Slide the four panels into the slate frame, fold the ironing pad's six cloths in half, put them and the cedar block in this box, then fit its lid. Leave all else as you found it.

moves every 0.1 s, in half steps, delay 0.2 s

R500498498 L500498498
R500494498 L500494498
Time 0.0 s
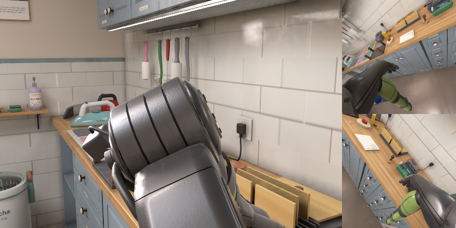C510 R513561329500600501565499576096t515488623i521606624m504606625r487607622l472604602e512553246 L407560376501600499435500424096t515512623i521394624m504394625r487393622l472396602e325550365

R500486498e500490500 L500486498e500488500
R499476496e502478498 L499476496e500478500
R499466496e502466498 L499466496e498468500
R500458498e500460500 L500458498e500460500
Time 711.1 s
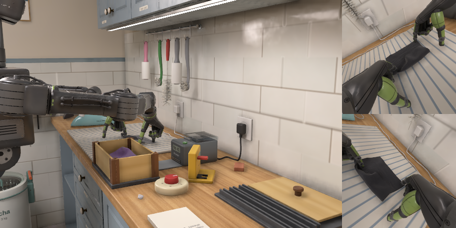C510 R471592613473596504553511584062t515494625i515599625m506544575r490540566l479539559e460538515 L431592638500596473411488455063t515506624i515400625m506456574r490460566l478461559e332539649

Ri499499501
R501500496t500501500i500498501 L499500496t500498501i500504501
R501496496i500499500 L502496498t500499500i500503500
R502492498498502500500t500502500i500498500 L502492500t500499500
R500486500500506500500t500505501i500496501m500500499r500500499 L504484501498500500500t500495501i500505501r500500499
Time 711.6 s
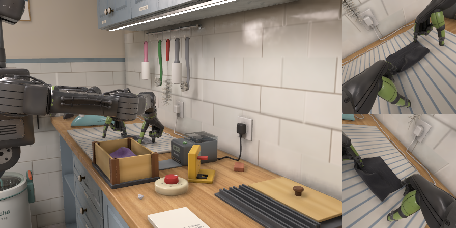C510 R471591613473596504553512584061t515495625i515598626m506544575r490540566l479539559e460538515 L431592638500596473411487456061t515505625i515402626m506456574r490460566l478461559e333539649

R496478503500508500500t500504500i500497500 L507476503t500496500i500504500r500500501
R497476505500508500500 L509474505
R497480505500508500500t500502499 L511478504t500499499i500502499
R496486503502510498500t500503499i500498499m500500501 L513484504502500498500t500497500i500502500
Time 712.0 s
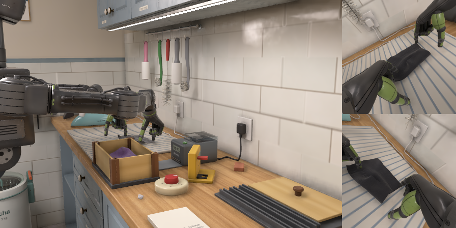C510 R471588615473596505557512581054t515500625i515594626m506544574r490540566l479539559e460536516 L433588639500596472411487456054t515500625i515407626m506456574r490460566l478461559e334538650

R496490503502512498500t500504500 L513488504i500504500r500500499
R496490501502512498500i500496500 L511490504502498498500t500491501i500510501m500500498r500500497l501500498
R494490501502512498500t500505500i500497500m500500499 L511492506t500497500i500504500m500500501r500500499l501500500
R494490501502512498500t500510500i500491501m501500497r500500498l500500499 L511492504502498498500t500498499m500500501r500500501l500500501
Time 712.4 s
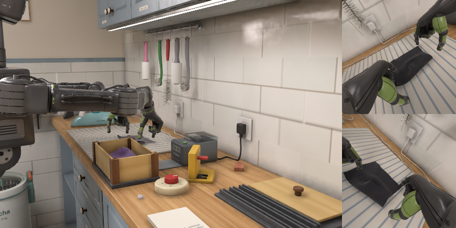C510 R470586616475597508565510576048t515504624i515590625m506544575r490540566l479539559e460534516 L436586641501596473412488455044t515494625i515415626m506456573r490460565l479461558e336538649

R494492503502512498500t500504500i500495500m501500500r500500501l500500501 L511492504501498496500t500500499i500500499
R494492503502512498500t500503500i500496500r500500501l500499500 L511492504t500497500
R494492501502512498500t500507500i500493500m500500498r500500498l500500498 L511492504502498498500t500496500i500505500m500500499r500500499l500500499
R496492501502512498500t500502500i500498500m499500500r501500500l501500500 L511492504t500489500i500511500m500500497r500500497l500500498
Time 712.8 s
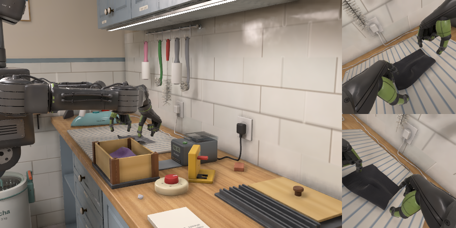C510 R470585617477597511571509570039t515510624i515584626m507544574r490540566l478539559e460533517 L438585643503596473412490454043t515493624i515415625m506456574r490460566l478461560e338538649

R496492503504512497500t500507499i500493499m500500499r500500499l501500499 L511492504502498498500t500496500i500503500m500500501r499500500l501500500
R494490503504512497500t500499500i500501500m500500502r500500502l500500502 L513490504502496498500i500502500m500500501r500500501
R494490501502512498500t500499500i500499500l500500501 L513490504502498498500t500495500i500506500m500500499r500499500l501500500
R494492501502510500500t500499500r500500501 L511490504502498498500t500498500i500501500m500500501r500500501l500500501
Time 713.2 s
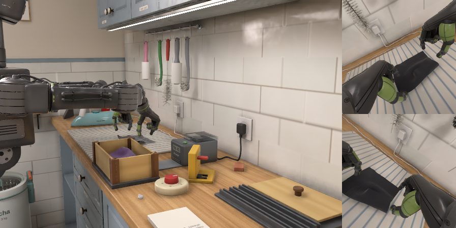C510 R469583619480597515578506563031t515515624i515579626m506544574r490540566l479539559e459532518 L441583645505596474413492452033t515487625i515422625m506456574r490460566l479461559e340538649

R494492501502510500500 L511492504502498498500t500495500i500505500m499500500r500500499l500500499
R494492501502512498500t500506500i500494500m500500499r500500499 L511492504502498498500t500499500i500498500m500500501r500500501l500500501
R496492503502512498500t500504500i500496500m500499500r499500500 L511492504502498498500i500501500
R496492503502510498500t500506499i500495499m500500499r500500499 L509492505502498498500t500499500i500499500
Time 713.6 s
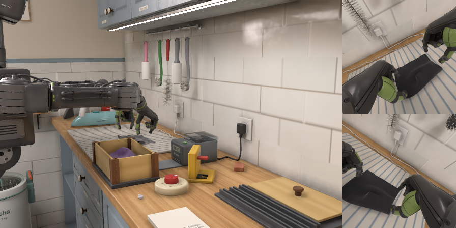C510 R468582620483597518583504556027t515518624i515575626m506544574r490540566l479539559e459531519 L444582646507597475413494451027t515482625i515425625m506457574r490460566l479461559e341538649

R496492501502508498500t500499500i500499500m500500501r500500501 L509492503502498498500i500501500
R496494499500506500500t500500501 L506494501t500493499i500506499m500500499r500500499l500500499
R498496498500504500500i500501500 Lt500498500i500501500m500500501
L500496498m500500501
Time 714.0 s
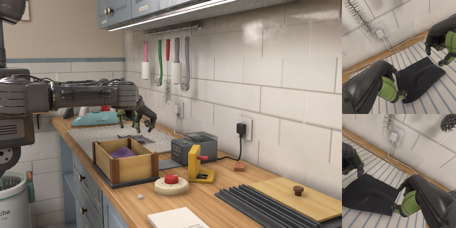C510 R467581620484597519586504551025t515519624i515574625m506544574r490540566l479539559e458530520 L446581647509597476414495450024t515480624i515427625m506457574r490460566l479461560e343538649

R499498496 Lt500502500
Rr500500499 Lr500500501
Lt500501500
Rt500503499 Lt500498500i500501500
R500500498t500501499i500499500 L499500496502500498500t500499500
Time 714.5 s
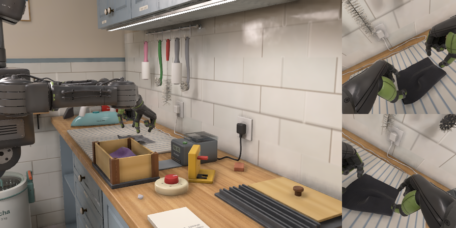C510 R467581620485597520586503551024t515520625i515574625m506544575r490540566l479539559e458530521 L446581648509597476414495450024t515480624i515426625m506457575r490460566l479461559e343537649

R498504500t500504499i500496500 L499504496
R496508503502502498500t500503500 L497508496t500495499i500505499m500500499r500500499
R497512505t500503500i500496500 L497512496502500498500t500496500i500504500r500500499
R497516507502500498500t500503500i500496500 L497514496t500496500i500504500e498500500
R497518507501500496500t499509500i500491500 L497516496504500497500t500498501i500503501m500500501l500500501
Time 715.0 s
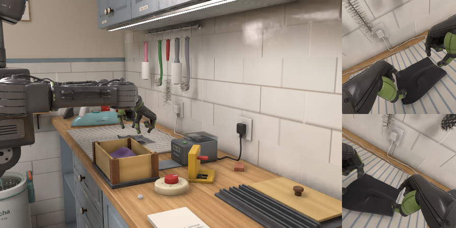C510 R467583621486597520587502550019t516524624i515571625m506544575r490540566l479539559e457531522 L446583647510597477414497450019t515477624i516429625m506457574r490460566l479461559e342539649

R497518505t500502500i500497500m500500499 L500518498503500495500t500497500i500504500m500500501r500500501
R498520502502500498500t500508498i501492498m500500497r500501498l500500498 L497520496
R498520500t500503500i500497500m499500500r500500501l501500500 L497520496t500491498i500509498m500500498r500500498l501500498
R498520498t500502501m500500501r500500501l500500501 L499520496t500497499i500504499m500500499r500500499l501500499
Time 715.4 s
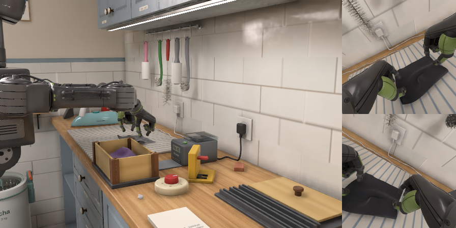C510 R467587623488597521587500550010t515529624i516564625m506544574r490540566l479539559e456533523 L445587648512597478414500450013t515473624i516433625m506457574r490460566l478461560e341540649

R500518498t500500501 L499518496t500492498i501508498m500500498r500500498l500500498
R500514498t500504499i500495499m500500499r500500499l500500499 L500514498t499504501i499496501m500500501r500500501l500500501
R499510496t500501500i500499500m499500500r500500499l501500500 L500510498
R499506496t500506498i501494498m500500499r500500499l500500499 L499506496
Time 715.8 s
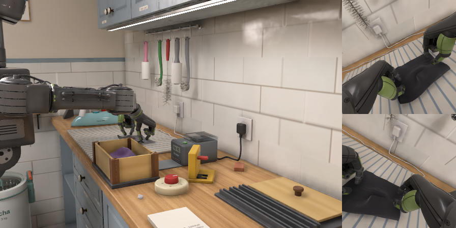C510 R467592624488597521586500550005t515533624i516561625m506544574r490540566l478539560e455536524 L445592647512597478414500450003t515466623i516441624m507457573r490460564l479461558e341541648

Rt500498501i500502501m500500501r500500501l500500501 Lt500502501
hold
Rt499496501
Rt499496501 Lt501501500
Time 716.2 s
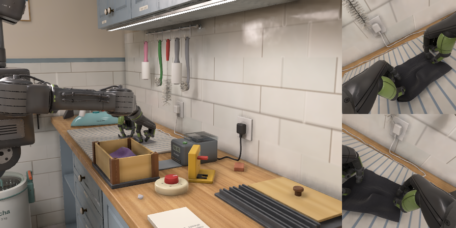C510 R467593624488597521586500550001t516535624i516559625m506544574r490540566l479539559e455536524 L445593647512597478414500450010t515471624i515435625m507457574r490460566l479461560e341542648

Ri499502500
Rt499496501
Ri499502500 L500500498
Ri499502500
Rt498496501
Ri500501500
hold
Ri500500501
L499500496
R497502496 L499502496
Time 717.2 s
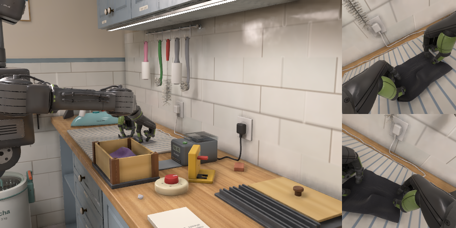C510 R467593624488597521587500550005t515533625i516561626m506544575r490540566l479539560e455536524 L445593648512597478414500450011t515472624i515435625m507457574r490460566l479461560e341542648

Ri500500499
R497504496
L499504496
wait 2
Lt500501501
hold
R499504496500500502500t499496500 L500504498498500502500
L500506498499500504500
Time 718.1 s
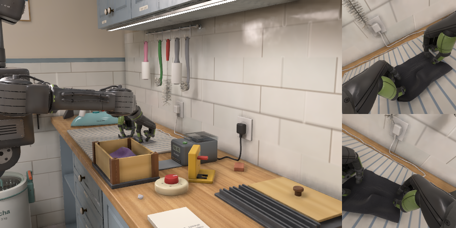C510 R467593624488597521587500550004t515533625i516560625m506544575r490540566l479539560e455536524 L445593648512597478414500450010t515471625i515435625m507457574r490460566l479461560e341542648

R499504496498500502500t498493500i499503500 L499504496t500504500i500497500
R495504497 L497504494500498502500t500505500
R493502495t498490501i499506501 L495504495t500507500i500495500
R491502491t498490501i499507501 L493502493500500500500t500508500
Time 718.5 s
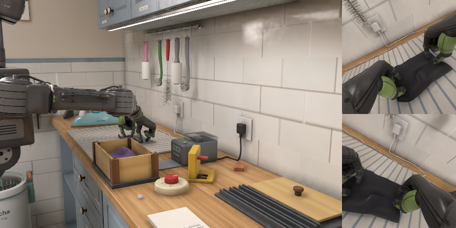C510 R467593624487597521587501550006t515531624i516561624m506544575r490540566l479539560e455536524 L445593648510597477414497449012t515472624i515434625m507457574r490460566l479461560e342542648

R493504491t499488501i499510501 L491504493t500511500i500494500
R493504493i500509500 Lt499510500i500494500
R493504493t500490500i500511500 L493504495t499510500i500493500
R493504493t500491500i499510501 L493504495i500493500
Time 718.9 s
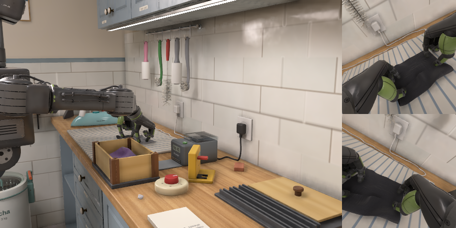C510 R466593623487597521587501550018t514523624i515567625m506544575r490540566l479539560e455536523 L444593647511597477414498449022t516480624i515429625m507457574r490460566l479461560e341542648

R493504493t500490500i499511501 L493504495t499508500i500491500
R495504495i499510501 L493504495i499492501
R495504495t500494500i499512500 L493504495t499508500i499491501
R495504495500500500500i499511500 L493506495
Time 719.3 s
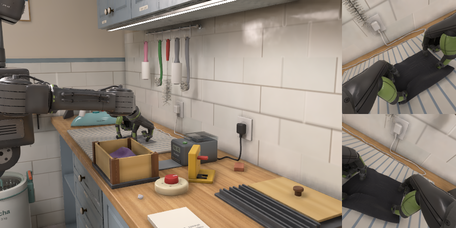C510 R464593622487597521587501550030t514514624i515574625m506544575r490540566l479539560e456536523 L443593646511597477414498449031t515485624i515423625m507457574r490460566l479461560e340542648

R497504494t501500500i500512499 L495506495t500508500i500491500
R497504494t501503500i500510499 L493506495
R497504492t501500500i500511499 L493506495500500500500t501508500i500490499
R495502493 L493506495i500491499
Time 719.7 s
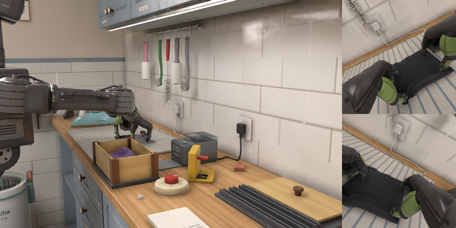C510 R463593622487597521586500550037t515512624i515584625m506544575r490540566l479539560e456536522 L442593646511597477414498450040t514492624i515418625m507457574r490460566l479461560e339542648

R495502495t500495500i500507500 L495504495t500506500i499489499
R495502495 L493504495
R495502493t499494500i499502501 L493504493t500505500i500502500
Ri500500501 Lt499494500i500508501
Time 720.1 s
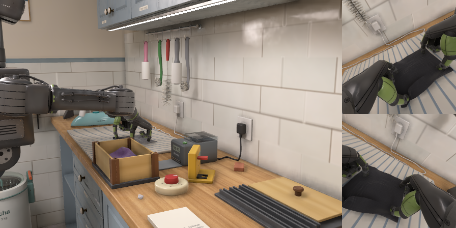C510 R462593621487597521586501550043t516510624i515591624m506544575r490540566l479539560e456536522 L441593645511597477414498450048t516495624i515408625m507457574r490460566l479461560e338542649

R497504494t499505500i500492501m500500499r500500499l500500499 Lt499486500i501515501m500500497r500500498l500500498
Rt500513499i501485500m500500497r500500497l501500498 Lt500479499i501520500r500500497
Rt501520498i501478499l501500497 Lt500482499i501518499m500500497r500500497l501500497
Rm500500497r500500497 Lt500489499i501510499m500500497r500500497
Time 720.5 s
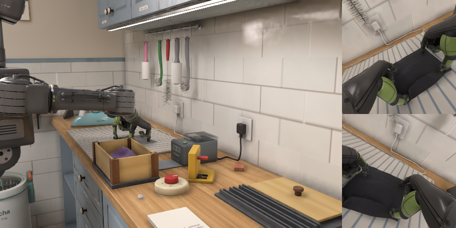C510 R462593621487597522587500550039t515512624i515588625m506544573r490540565l479539559e457536522 L441593645511597477414498450033t516486624i515420625m507457572r490460564l478461558e337542649

Rt500511499i500485499m500500497r500500497l501500497 Lt499492499i500505499m500500497r500500497l501499498
R498504498t499505500i500492499m500500497r500500497 Lt499494499i500501500m500500497r500500497l500500498
Rt499501501i500496500m500500497r500500497l500500498 Lt498496500i499500501m500500497r500500497l500500498
Rm500500497r500500497l500500498 Li499499501m500499498r500499499l500499498
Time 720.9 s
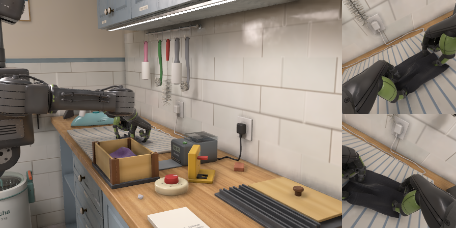C510 R462593621488597522587500550014t516528623i516571625m506544570r490540562l479539556e457536522 L441593645511597477414498450021t517479624i516430624m507457568r490460561l479460555e337542649

Ri500499500m500500497r500501498l500501499 Lm500499500l500499500
Rm500500499r500502500 Lt499496500m500500502r500499502l500500501
Rm500500502r499501501l500501501 Lm500501503l500501502
Rt499498501i499500501m500500503r499500502l500500502 Lt499497500m500501503r500500503l500501502
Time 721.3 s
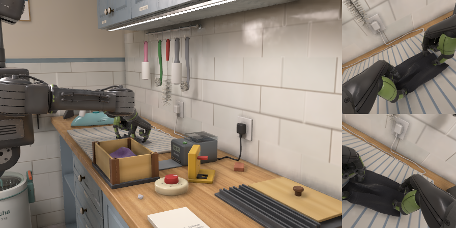C510 R462593621487597521587500550013t516529623i516570625m506544566r490541559l479540554e456536522 L441593645511597477414498450020t516479624i515431625m507456567r490459560l479460554e337542649

Rm500500503r500500503l500500502 Lm500500503l501500502
R497504496m500500503l500499502
Rt499500500i500499500r500500502 Lm500500502r500500501l500500501
Rm500500502l501500501 Lr500500501
Rr500500501l501500501 Ll500501501
Rm500500501r500500501 Lr500500501
